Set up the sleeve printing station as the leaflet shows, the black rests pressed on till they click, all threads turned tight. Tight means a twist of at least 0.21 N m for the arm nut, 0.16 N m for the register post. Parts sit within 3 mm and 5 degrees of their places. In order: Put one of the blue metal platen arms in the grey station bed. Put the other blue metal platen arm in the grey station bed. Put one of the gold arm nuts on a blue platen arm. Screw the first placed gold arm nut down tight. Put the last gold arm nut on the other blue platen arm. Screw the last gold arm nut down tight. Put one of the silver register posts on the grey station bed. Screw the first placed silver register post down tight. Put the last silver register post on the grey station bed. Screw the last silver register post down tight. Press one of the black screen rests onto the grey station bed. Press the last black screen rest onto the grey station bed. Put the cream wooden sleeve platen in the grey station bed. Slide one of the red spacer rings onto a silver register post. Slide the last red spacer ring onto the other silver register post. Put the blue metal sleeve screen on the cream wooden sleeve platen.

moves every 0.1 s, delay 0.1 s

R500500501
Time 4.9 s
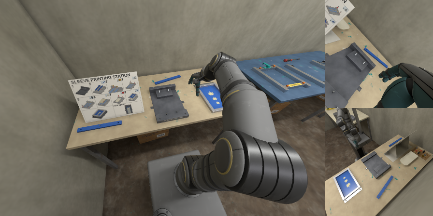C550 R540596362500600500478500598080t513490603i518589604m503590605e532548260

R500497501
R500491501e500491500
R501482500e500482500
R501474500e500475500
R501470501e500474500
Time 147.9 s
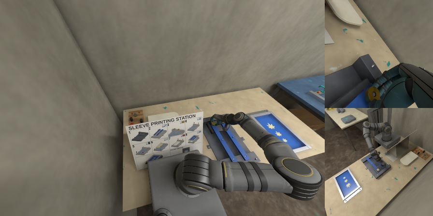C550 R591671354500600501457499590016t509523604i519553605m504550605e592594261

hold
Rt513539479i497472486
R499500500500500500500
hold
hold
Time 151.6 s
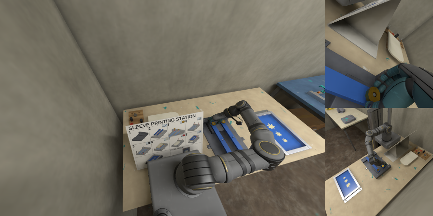C550 R591671354500600500401500514027t513519604i518559605m503559605e594608281

Ri500496500m500496500
Ri500496500m500496500
Ri500496500m500496500
Ri500501500m500496500
Rm500496500
Rt500504500i500497500m500499500
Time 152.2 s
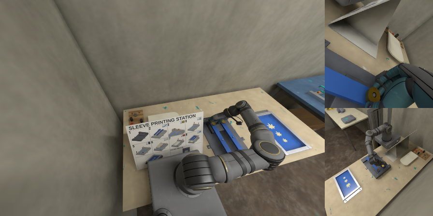C550 R591671354500600500401500515023t513518604i518555605m503552605e594608281

Rt502518496i500488497m500496498
Rt502524493i499484495m500494497
Ri499485494m501493496
Rt502526490i499482492m501492496
Rt503527489i499481492m501492496
R500499500
Rt503528489i499481492
Rt503527490
R500499500500503500500
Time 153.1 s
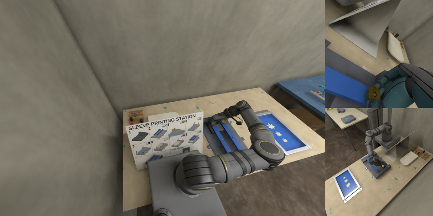C550 R591671354500600500401500515018t512522604i516554605m504551604e594608281

R500499501500510500500t503527489
R500499501500517500500
R500499501500521500500t504529488i500480492m500491496
R500499501500522500500t506532485i500477490m500490495
R500499501500522500500t507536483i500475489m500488495
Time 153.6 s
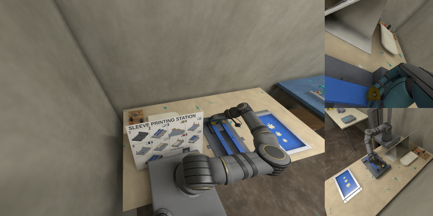C550 R591671354500600500406500534018t510522604i516554605m503551604e594607277

R500499501500521500500t509537481i500474487m501487494e501496481
R500499501500520500500
R500499501500519500500t512536481i498475488
R500499501500519500500
R500499500500518500500t515536481i498476488
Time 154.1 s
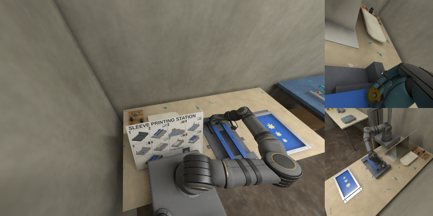C550 R591671354499600500421499562016t505523603i518552605m504552605e595604269

R501499500500514500500
R501499501500510499500t517537481
R501499501500508499500
R501499500500507499500t518537480
R500500501500499500500
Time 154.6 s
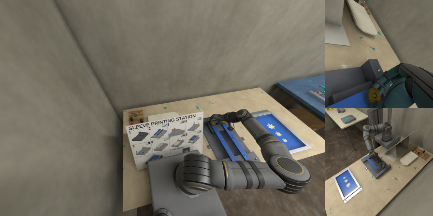C550 R591671354500600500435499576016t504523603i518552605m505552605e594600264

Rt519537480
hold
Rt520538479
hold
Rt516529488i499482492m499490495
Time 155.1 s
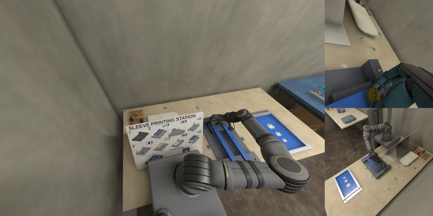C550 R591672354499600500432499573017t506522603i518552605m505551605e594601265

R499500500t504509498i500494498m500497499
Rt499500500i499500500m500501500
Rt499499500i499501500m501502501
Rt500499500i499502500m501502500
Rt501498500i500502500m501503500
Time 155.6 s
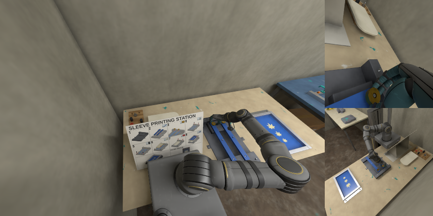C550 R591672354499600500432499574021t504520604i519554605m504553605e594601265

Rt503495500i499507500m500507500
Rt506494500i499509500m499508500
Rt507497501i499506500m499506500
Rt505500501i500502500
hold
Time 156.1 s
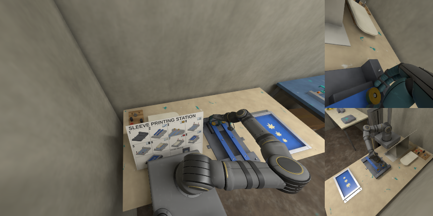C550 R591672354499600500432499574034t511515604i518562605m504561605e594601265

hold
Rt501501500m499501500
Rm499501501
R500499501500497500500m499502501
R500499501500489500500
R500499501500479500500
R500500501500468500500
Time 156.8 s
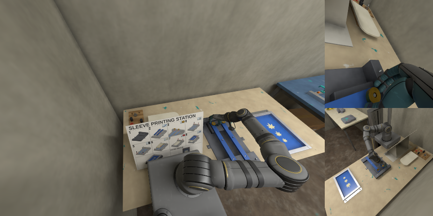C550 R591671354499600500427499568032t512516604i518562605m503561605e594602266

R499500501500461500500
R499500500500460500500
R500499500500465500500
R500499500500478500500m500499499
R500499500499490499500
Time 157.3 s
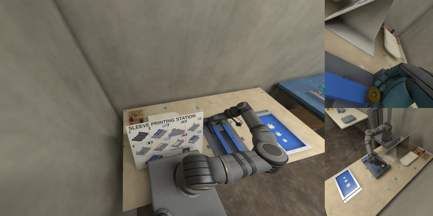C550 R591671354499600500401499517033t513516604i518562605m503562606e594608280

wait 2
R499500501500500500500
hold
Rt500503500i500497500m500497500
Rt500505500i500496500m500496500
Rt500505500i500496500
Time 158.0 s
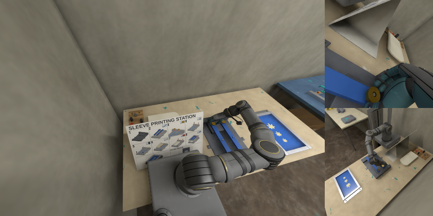C550 R591671354500600500401500514030t513518604i518560605m503560605e593607281

Rt500505500i500496500m500496500
Rt500499500i500496500m500496500
Ri500496500m500496500
Ri500501500m500496501
Rm500496501
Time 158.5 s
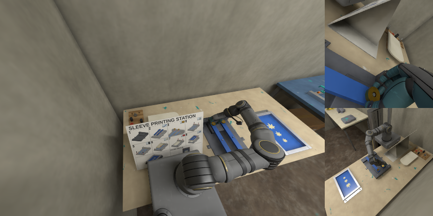C550 R591671354500600500401500514024t513518605i518556606m503554605e594607281

Rm500495500
Rt500503500i500498500m500499500
Rt501516496i499490497m501496497
Rt502522494i499486496m501494497
Rt502522493i499486495m501493496
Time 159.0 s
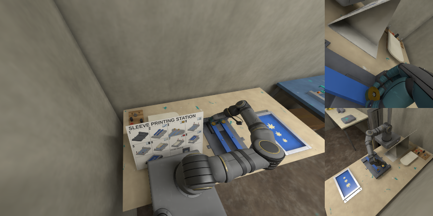C550 R591671354500600500401500514020t513521604i518555605m503552605e593607281

Rt502524491i500484494m500491496
Rt503528489i500482493m500490495
Rt503531487i499479492m501489495
Rt504535484i498477490m501489495
Rt504538480i499474488m501489494
R499499499500501500500
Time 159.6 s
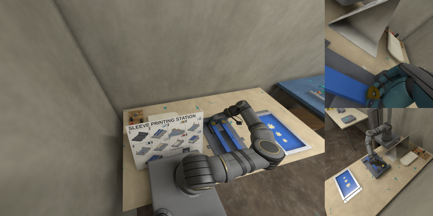C550 R591671354500600500401500515017t514522604i522553605m503550604e593608281

R499499500500508500500i493478489m501488494e502502491
R499499501500514500500
R499499502500517500500
R499499502500517500500
R499499502500516500500
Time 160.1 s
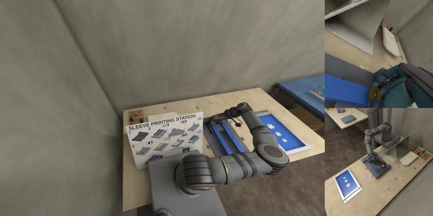C550 R591672354500600499405500530016t509524604i520553605m502552605e594608278

R499499503500515500500t510536481i496477489m502485493
R499499503501512500500
R499499504501509500500
R500499504500506500500t514536481
R500499504500506499500
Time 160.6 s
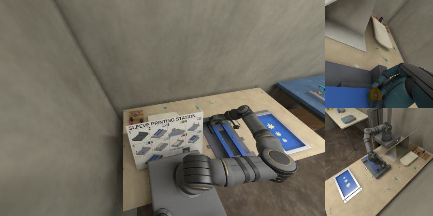C550 R591672354499600500412499547015t506524603i520552604m500552605e595606272

R500499504500506499500
R500500501500499500500t516536481i496478489
hold
Rt517537480i496478489m504484492
hold
